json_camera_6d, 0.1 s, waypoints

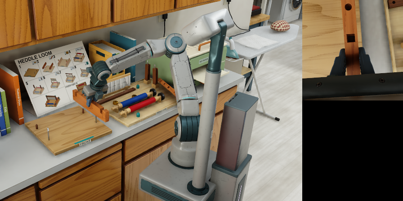R -287 13 1860, -31 65 70, 76 -27 59, 22. Base. Camera 1017, 5 -88 -47
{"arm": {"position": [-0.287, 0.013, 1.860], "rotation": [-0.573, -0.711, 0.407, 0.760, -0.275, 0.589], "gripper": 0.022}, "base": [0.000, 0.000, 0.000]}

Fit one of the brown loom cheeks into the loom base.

{"arm": {"position": [-0.287, 0.016, 1.862], "rotation": [-0.568, -0.713, 0.410, 0.765, -0.274, 0.583], "gripper": 0.001}, "base": [0.000, 0.000, 0.000]}
